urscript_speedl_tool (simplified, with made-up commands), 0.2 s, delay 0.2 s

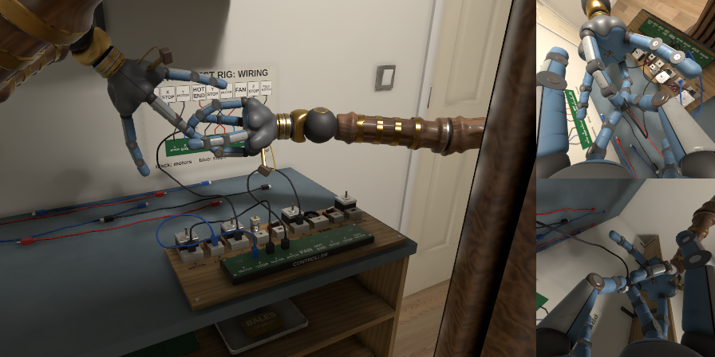R -158 212 823, -99 1 -15, -1 -100 0, 5, tips 0 -12 178, 118 0 176, 0 13 178, -121 0 175. L -181 207 814, 61 73 31, 45 -1 -89, 22, tips 0 20 179, 127 0 172, 1 -21 179, -126 0 172. Base. Camera 451, 0 37 93, 100 -1 0

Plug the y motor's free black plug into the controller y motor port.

right: speedl(in_tool([0.000, 0.000, 0.000, 0.00, 0.00, 0.00]), a=5)
right: rq_move(255)
right: set_thumb([0.000, 0.000, 0.000])
right: set_index([0.000, 0.000, 0.000])
right: set_middle([0.000, 0.000, 0.000])
right: set_ring([0.000, 0.000, 0.000])
left: speedl(in_tool([-0.003, 0.000, 0.001, -0.01, 0.67, 0.00]), a=5)
left: rq_move(225)
left: set_thumb([0.000, 0.000, 0.000])
left: set_index([0.014, 0.000, -0.015])
left: set_middle([0.000, 0.000, 0.000])
left: set_ring([-0.008, 0.000, -0.008])
set_base([0.000, 0.000, 0.00])
